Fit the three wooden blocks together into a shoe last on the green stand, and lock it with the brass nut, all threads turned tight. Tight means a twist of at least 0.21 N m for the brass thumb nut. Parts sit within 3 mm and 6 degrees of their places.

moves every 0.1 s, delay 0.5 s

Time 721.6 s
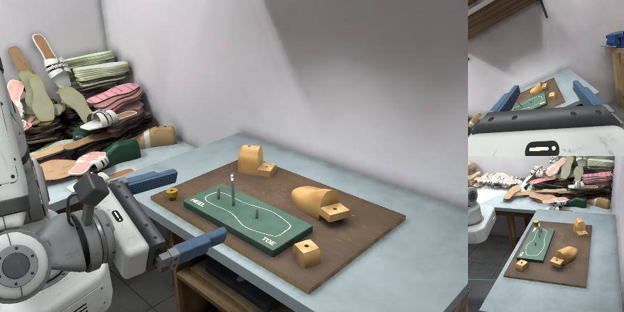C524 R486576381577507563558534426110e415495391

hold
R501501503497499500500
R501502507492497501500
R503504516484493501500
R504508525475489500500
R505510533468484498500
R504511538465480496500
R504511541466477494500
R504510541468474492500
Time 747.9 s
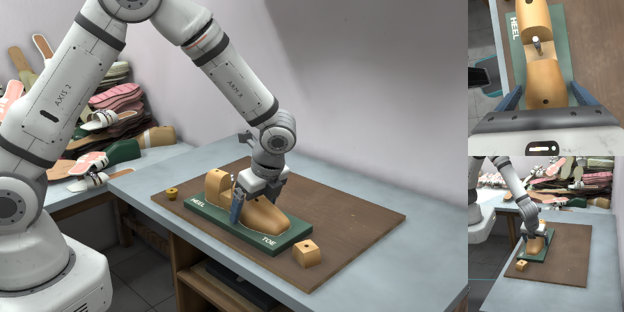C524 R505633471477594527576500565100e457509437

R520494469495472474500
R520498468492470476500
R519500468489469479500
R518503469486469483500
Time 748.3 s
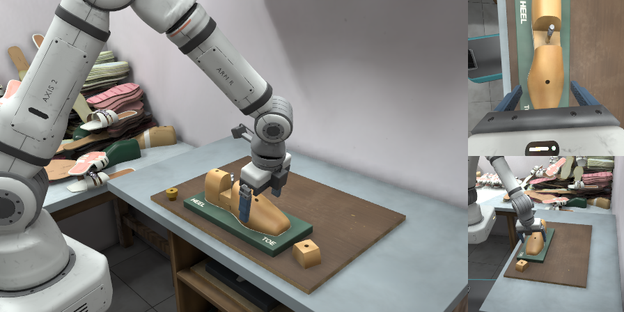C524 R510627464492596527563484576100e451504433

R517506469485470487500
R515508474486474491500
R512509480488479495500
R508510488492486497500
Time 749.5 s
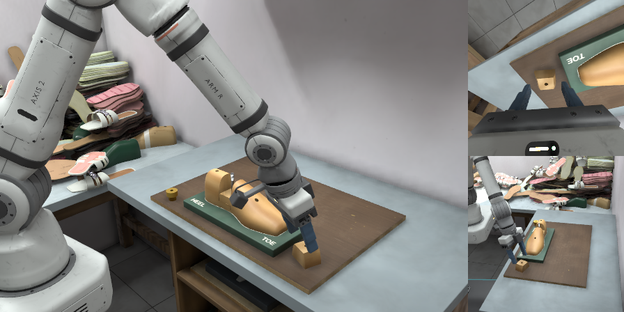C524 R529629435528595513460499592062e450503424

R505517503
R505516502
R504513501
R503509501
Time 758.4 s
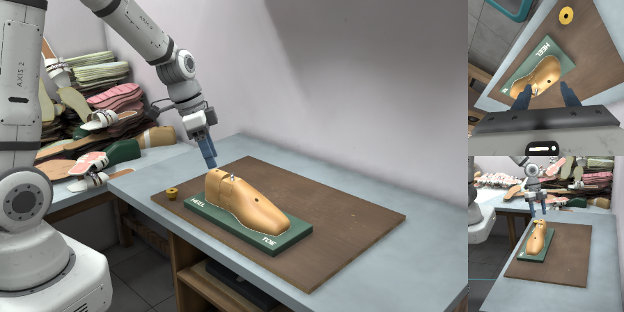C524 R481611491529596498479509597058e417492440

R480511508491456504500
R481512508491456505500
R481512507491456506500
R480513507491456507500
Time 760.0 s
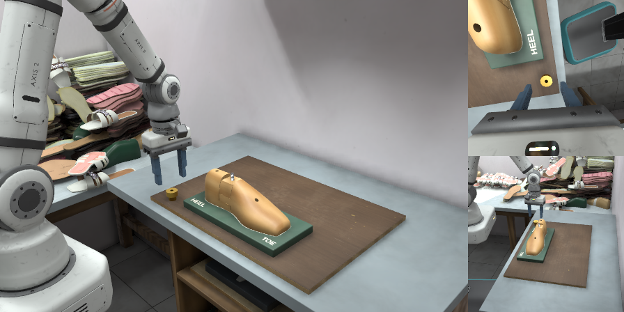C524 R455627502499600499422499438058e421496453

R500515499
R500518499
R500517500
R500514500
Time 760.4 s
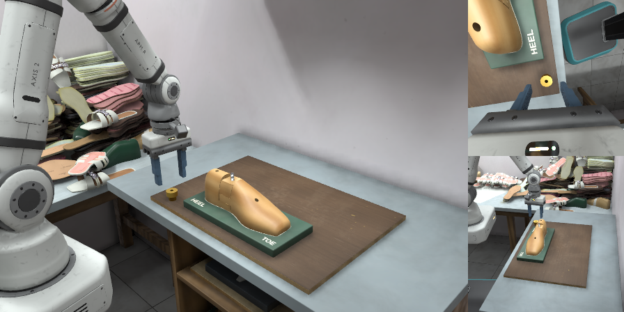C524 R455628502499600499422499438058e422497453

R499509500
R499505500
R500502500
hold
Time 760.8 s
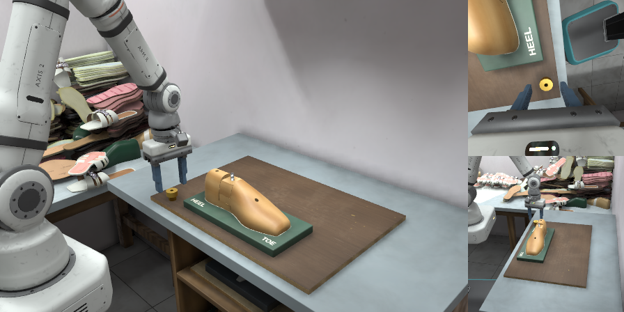C524 R455633501499600499422499438058e424499456

hold
R500500500500500500460
R500500500500500500460
R500500500500500500460
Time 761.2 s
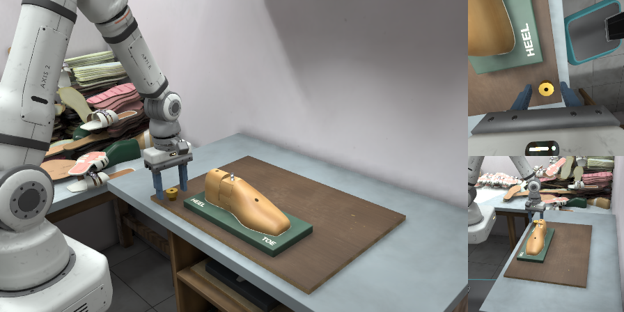C524 R455637502499600499422499438058e426500459

R500500499500500500460
R500500499500500500462
R500499500
hold
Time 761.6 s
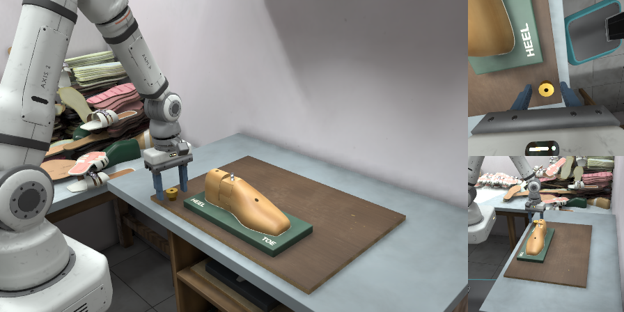C524 R455638502499600499422499438051e426500460

hold
hold
R500493500
R501485499500499500500
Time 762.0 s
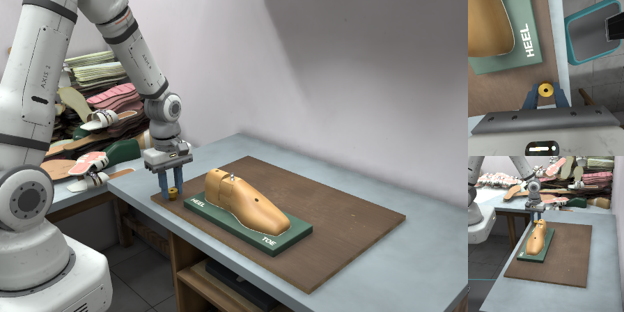C524 R455638501499600499422499438029e426500460

R504471497500496500500
R510461495500491500500
R519458491500483500500
R527462487500476500500
R533469484500471500500
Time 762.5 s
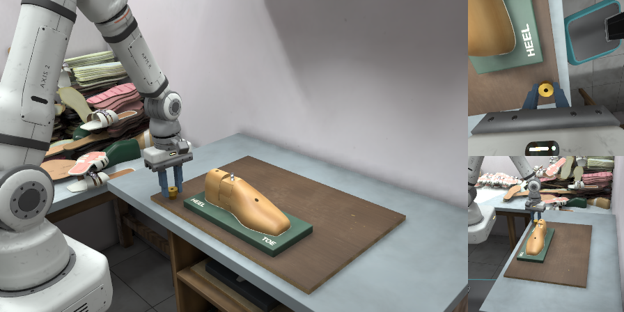C524 R455635501499600499422499437029e425499457

R536476483500469500500
R537481482500467500500
R538484482500466499500
R538488481500466499500
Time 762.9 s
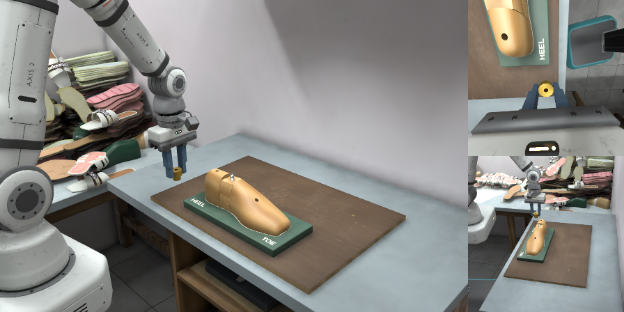C524 R461621499499600499434499424029e421495449

R536491482499467499500
R532496484499470500500
R527500487500475500500
R518503491500484500500
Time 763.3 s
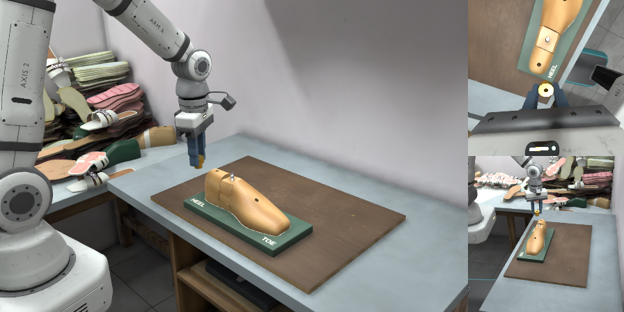C524 R478610491499600500481500402029e423494442

R510504495500491499500
R504503499500496499500
hold
hold
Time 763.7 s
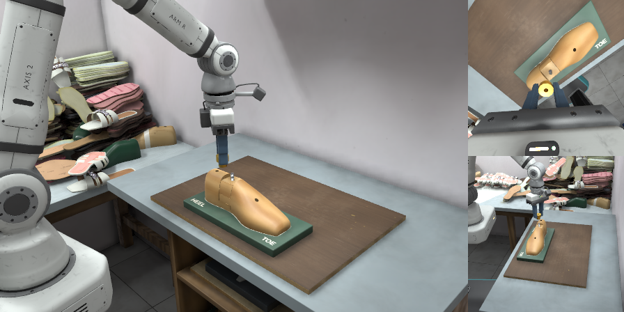C524 R490608485498600499520500402029e427495441

hold
R499502500
R500505499
R500506500
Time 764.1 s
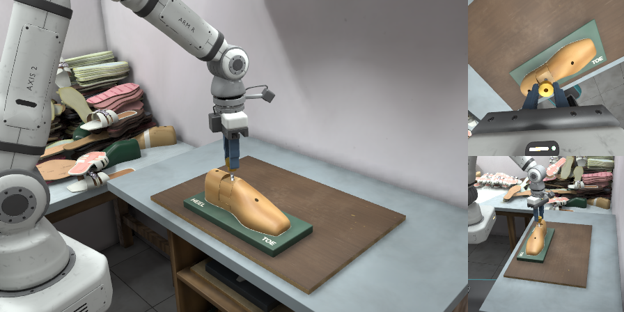C524 R494610483499600499532500405029e431496441

R500505500
R499505500
R500506500
R500507500
R500506500
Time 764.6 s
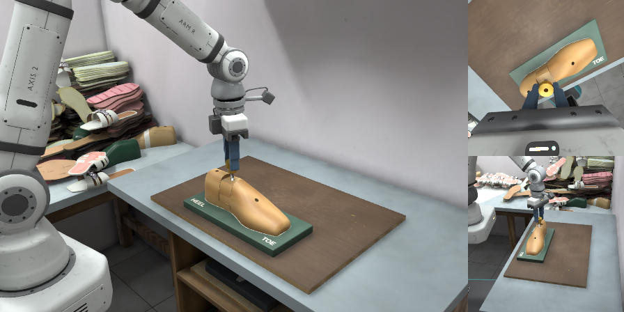C524 R494611483499600500531500405029e432497442

R500504500
R500502500
hold
hold
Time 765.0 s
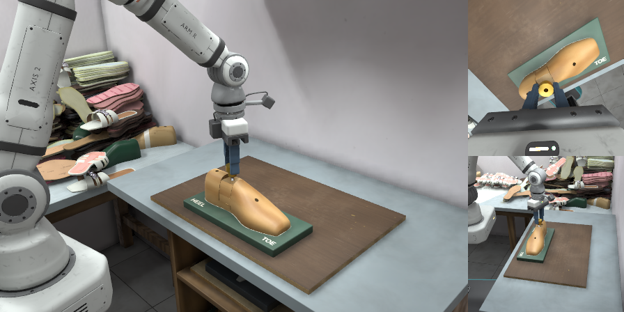C524 R494613483499600499531500405029e433497443

R500501500500524500500
R500501500500548500500
R500501500500559500500
R500501500500560500500
R500501500500560500500
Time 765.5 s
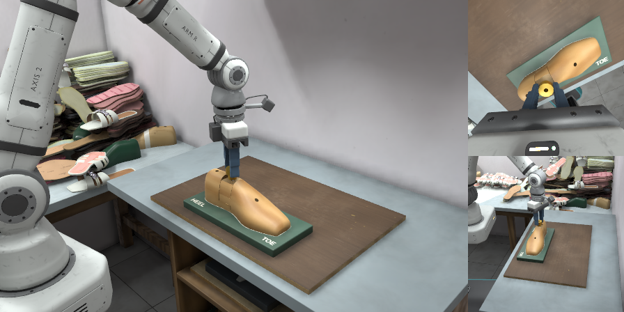C524 R494615483499600499531500405029e433497443

R500501500500560500500
R500501500500561500500
R500501500500561500500
R500501500500561500500
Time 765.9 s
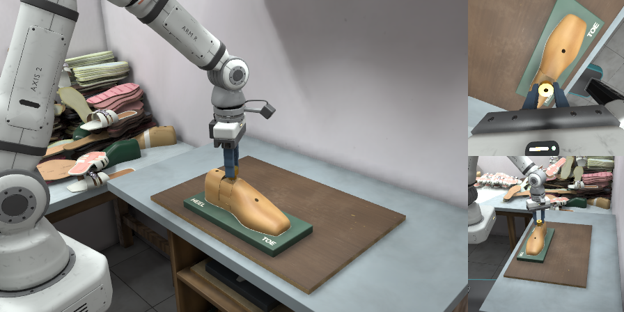C524 R494615483499600499468499405029e433497443

R500501500500560500500
R500501500500560500500
R500501500500561500500
R500501500500561500500
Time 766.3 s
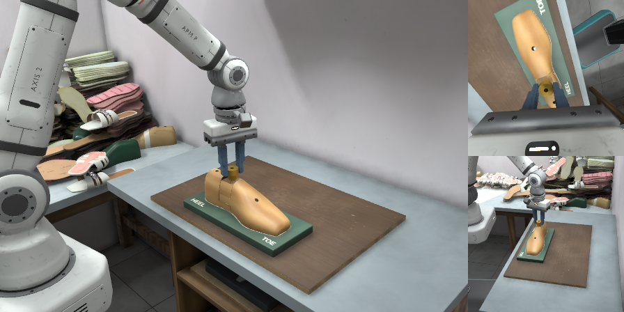C524 R494615483499600499403499474029e434497443

R500501500500561500500
R500501500500560500500
R500501500500560500500
R500501500500561500500
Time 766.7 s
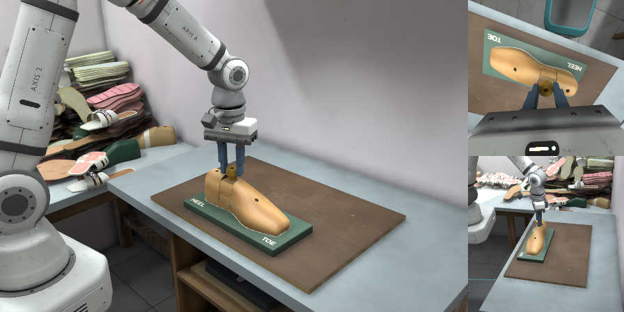C524 R494615483499600500418499557029e434497443

R500501500500561500500
R500501500500560500500
R500501500500560500500
R500501500500561500500
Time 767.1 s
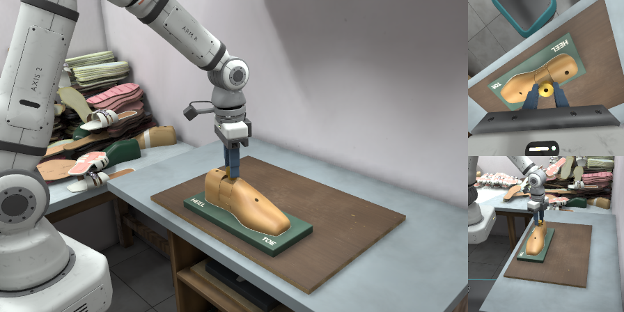C524 R494615483499600500490500600029e434497443

R500501500500561500500
R500501500500561500500
R500501500500560500500
R500501500500560500500
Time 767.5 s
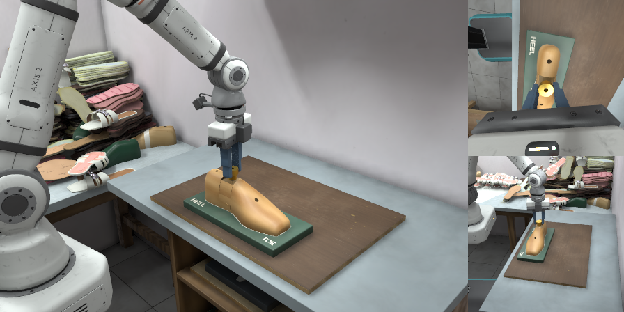C524 R494615483499600500561501579029e434497443

R500501500500558500500
R500501500500544500500
R500501500500526500511
R500501500500512500500
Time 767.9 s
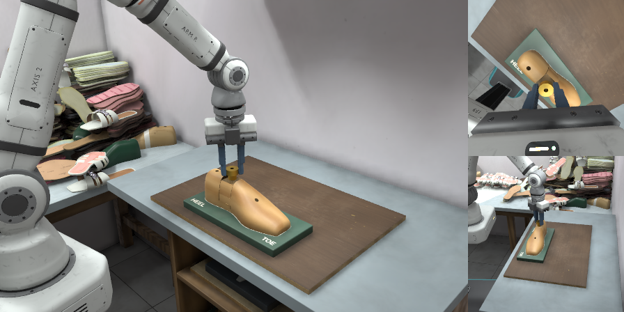C524 R494615483499600500600501493029e434497443

hold
hold
hold
hold
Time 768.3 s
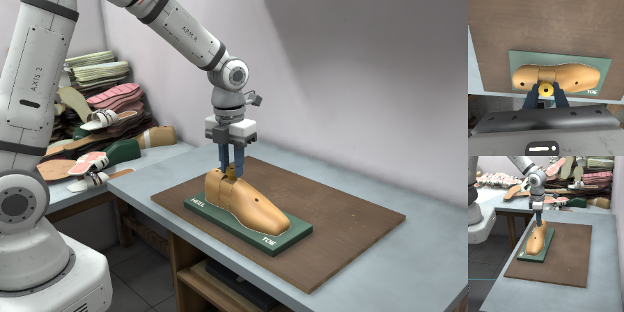C524 R494615483499600500577500436029e434497443

R500500500500477500500
R500499500500454500500
R500499500500444500500
R500499500500444500500
R500500500500443500500
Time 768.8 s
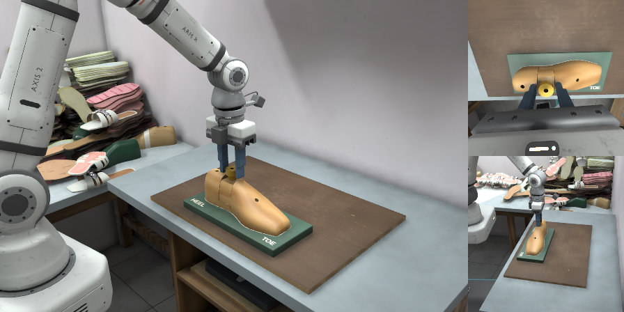C524 R494615483499600500574500433040e434497443

R500500500500443500500
R500500500500443500500
R500500500500443500500
R500500500500443500500
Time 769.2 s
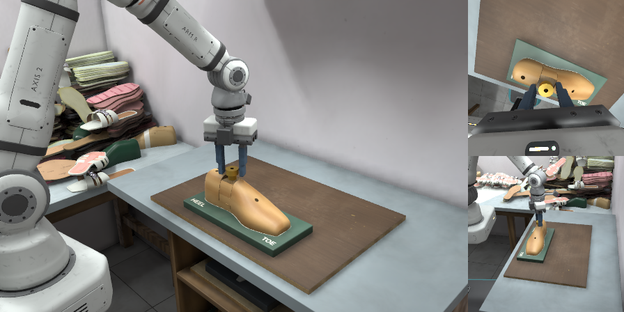C524 R494615483499600500599501489040e434497443

R500500500500443500500
R500499500500443500500
R500499500500443500500
R500500500500443500500
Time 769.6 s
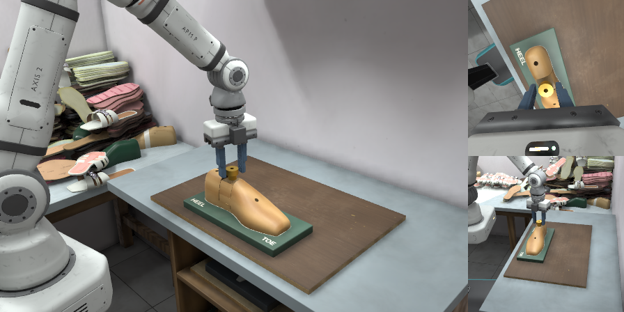C524 R494615483499600500582501558040e434497443

R500500499500443500500
R500500499500443500500
R500499500500443500500
R500500500499443500500
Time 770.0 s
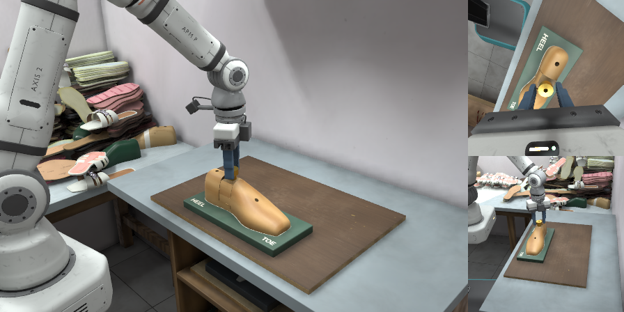C524 R494615483499600500502500600040e433497443

R500500500500443500500
R500500500500443500500
R500499500500443500500
R500499500500443500500
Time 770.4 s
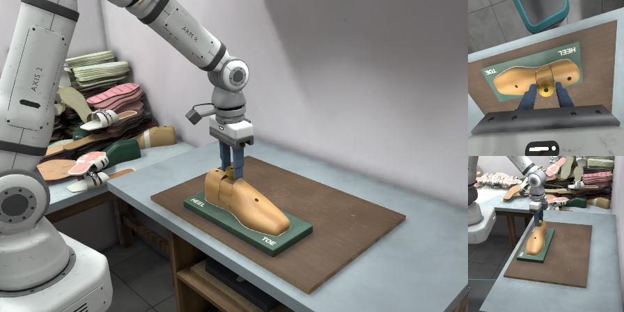C524 R494615483499600500428499569040e434497443

R500500500500443500500
R500500500500443500500
R499500500500443500500
R499500500500443500500
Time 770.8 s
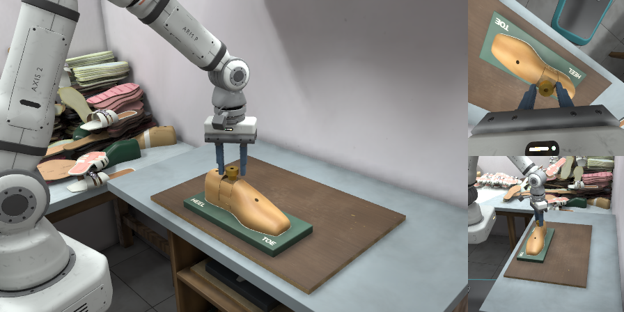C524 R494615483499600500400499493040e434498443

R500500500500443500500
R500499500501443500500
R500499500501447500460
R500500499500466500500
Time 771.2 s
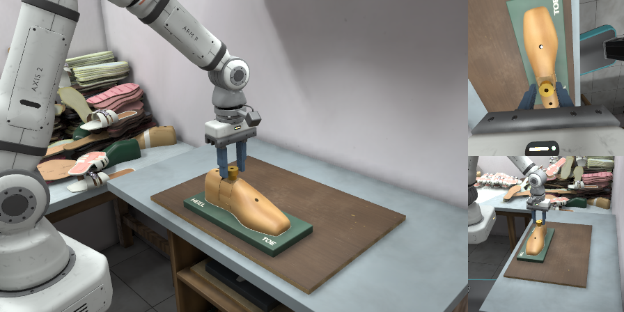C524 R494615483499600499430499429040e434498443

hold
R500500500500498500500
hold
hold
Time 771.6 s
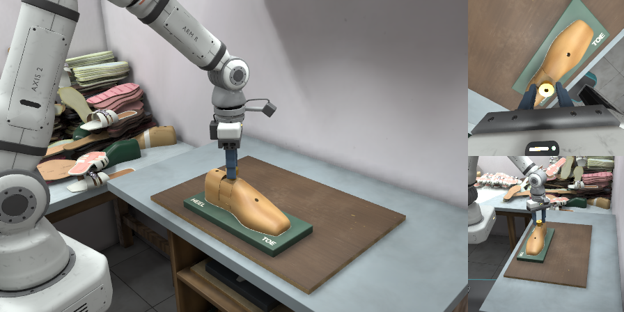C524 R494615483499600499505500400040e434497443

hold
hold
R500499500500525500500
R500500500500549500500
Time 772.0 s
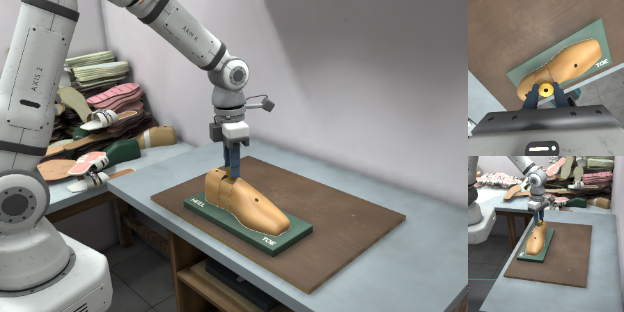C524 R494615483499600499535500406029e434497443

R500500500500559500500
R500500500500560500500
R500500500500560500500
R500500500500560500500
R500500500500560500500
R500500500500561500500
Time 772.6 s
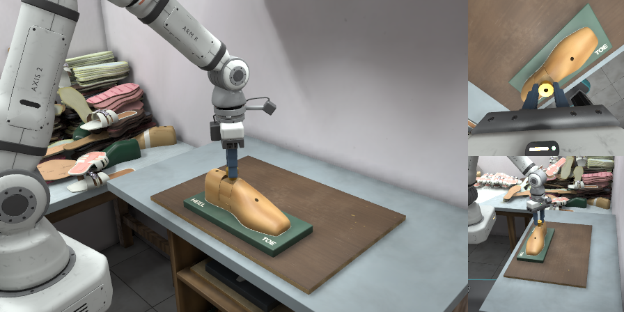C524 R494615483499600500491499400029e434497443

R500500500500561500500
R500500500500560500500
R500500500500560500500
R500500500500560500500
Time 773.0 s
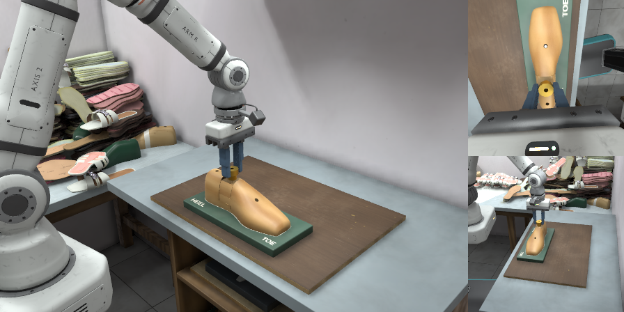C524 R494615483499600500418499443029e434497443

R500500500500560500500
R500500500500560500500
R500500500500561500500
R500500500500561500500
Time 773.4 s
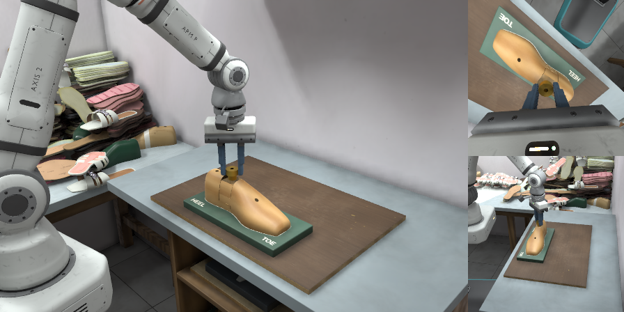C524 R494615483499600500404499527029e433497443

R500500500500560500500
R500500500500560500500
R500500500500560500500
R500500500500560500500
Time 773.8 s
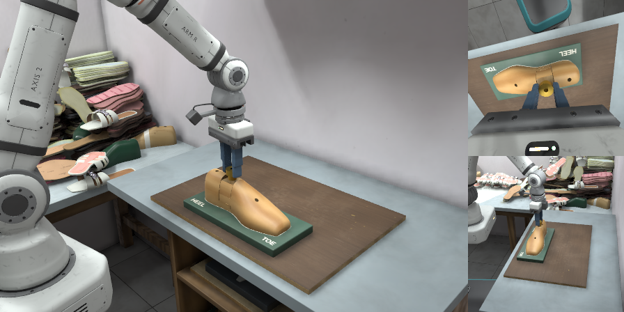C524 R494615483499600500459500591029e433497443

R500500500500560500500
R500500500500561500500
R500500500500561500500
R500500500500560500500
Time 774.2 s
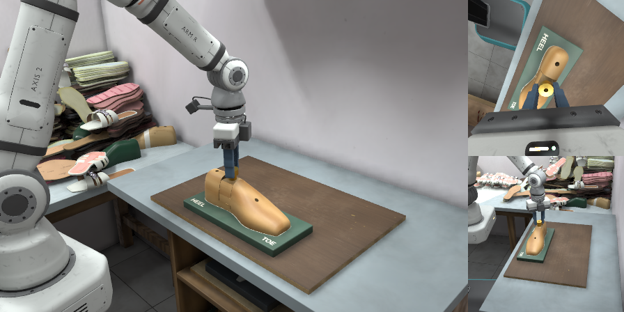C524 R494615483499600499544501590029e433497443

R500500500500560500500
R500500500500557500500
R500500500500543500500
R500500500500526500511
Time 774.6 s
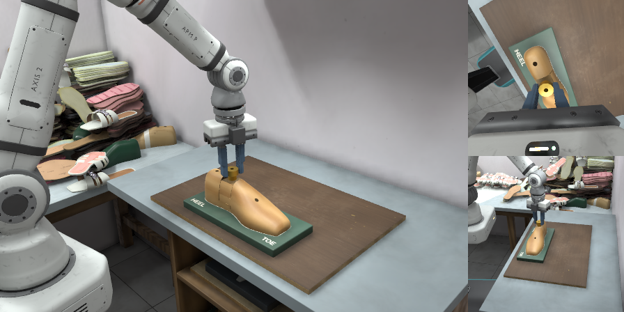C524 R494615483499600499597501524029e434497443

R500500500500512500500
hold
hold
hold
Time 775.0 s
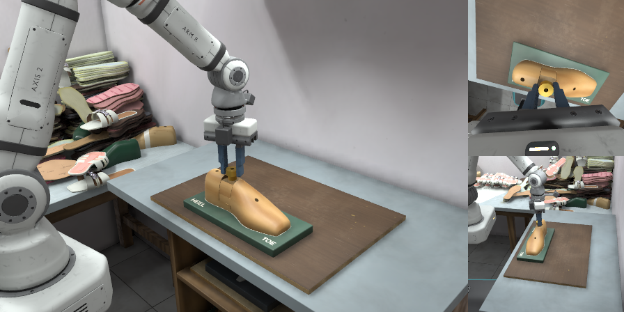C524 R494615483499600499583501445029e434498443

hold
R500499500500477500500
R500499500500454500500
R500500500500444500500
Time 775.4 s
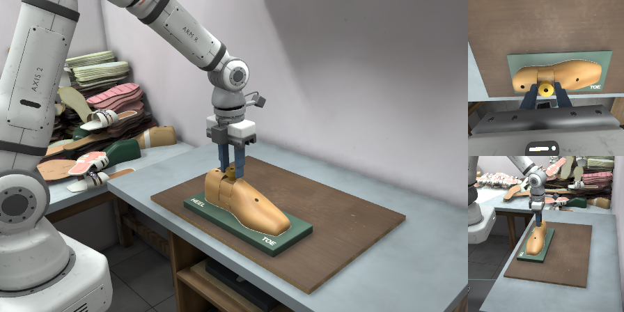C524 R494615483499600499573500432040e434498443

R500500500500444500500
R500500500500443500500
R500500500500443500500
R500500500500443500500
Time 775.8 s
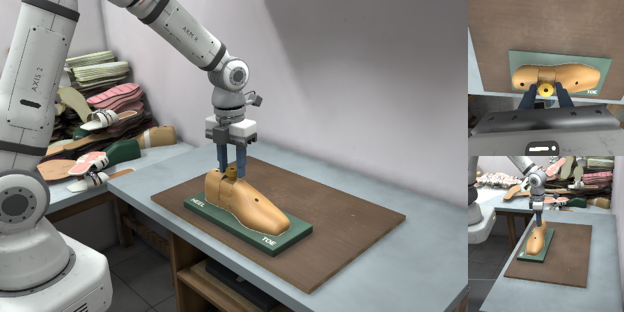C524 R494615483499600499586501449040e434498443

R500500500500444501500
R500499500500444501500
R500499500500443500500
R499500500500443500500
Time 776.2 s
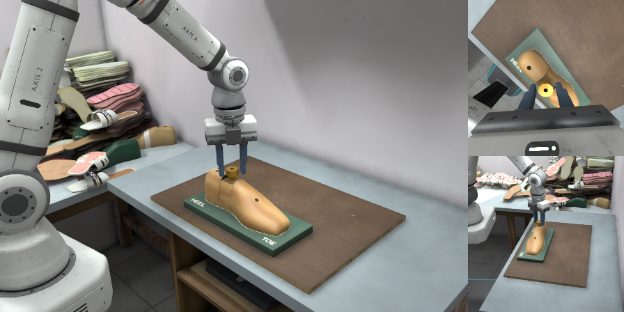C524 R494615483499600499592501538040e434497443

R499500500500443500500
R500500500500444500500
R500500499500444500500
R500500499500443500500
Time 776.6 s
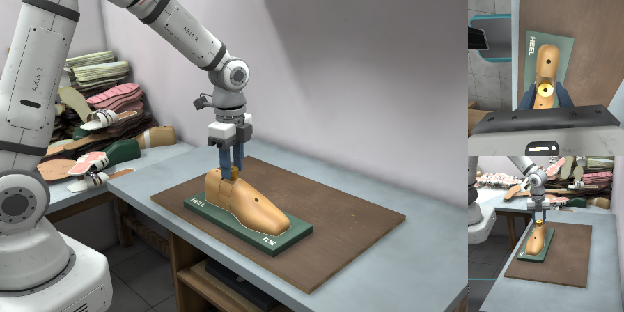C524 R494615483499600499535501594040e434497443

R500500500500443500500
R500499500500443500500
R500499500500443500500
R501500500500444500500
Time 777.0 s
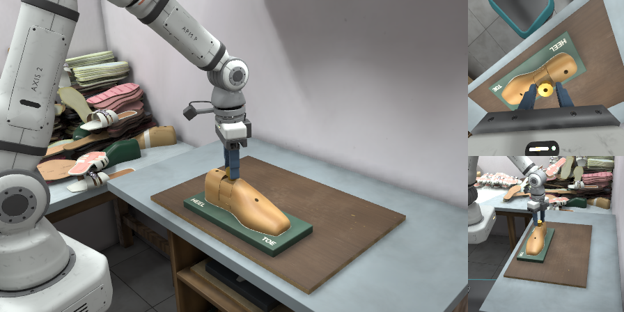C524 R494615483499600499455500589040e434497443

R500500500500444500500
R500500500500443500500
R500500500500443500500
R500500500500443500500
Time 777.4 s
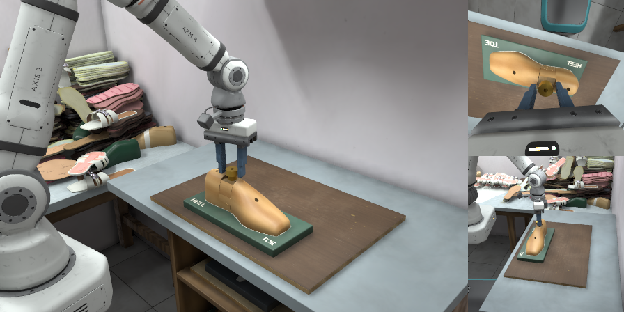C524 R494615483499600500404499527040e433497443

R500500500500444500500
R500500500500444500500
R500500500500443500500
R500500500500443500500
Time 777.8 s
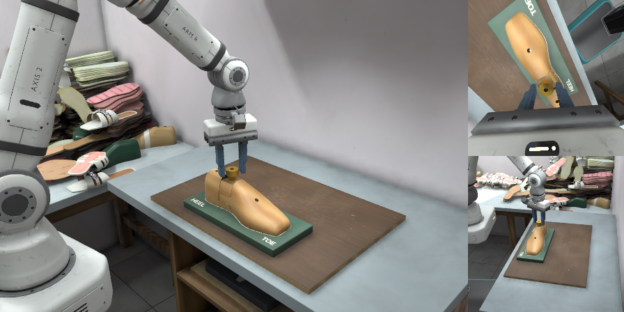C524 R494615483499600500415499448040e434498443

R499499500500447500460
R500499500500466500500
hold
hold
